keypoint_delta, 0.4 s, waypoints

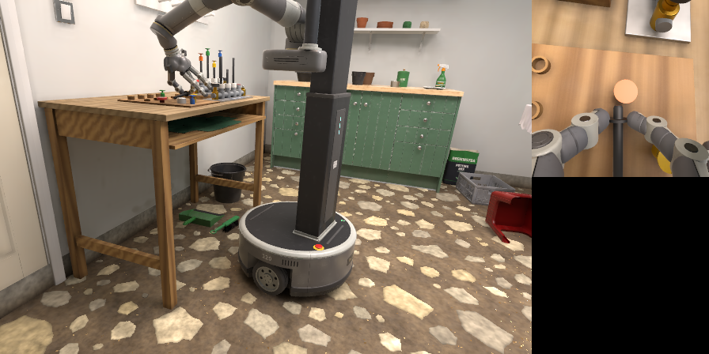R -362 105 1505, 19 88 43, 95 -5 -30, 19, tips 0 -25 176, 30 110 168, 0 18 178, -30 111 168. Base. Camera 999, 1 32 95, 100 -5 0

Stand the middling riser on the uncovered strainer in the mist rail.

R504403528510508475482510484t500504499i500490506m500494498r500493504 B500500500
